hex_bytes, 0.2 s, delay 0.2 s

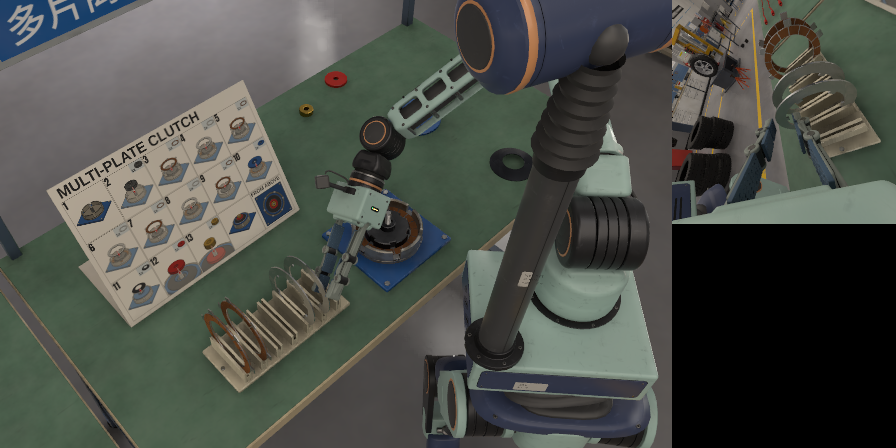R -11 1028 695, -35 56 -75, -58 50 64, 32. Base. Camera 1130, 0 78 63, 100 0 0

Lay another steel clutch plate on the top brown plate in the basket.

800800800800800800EC9800800800
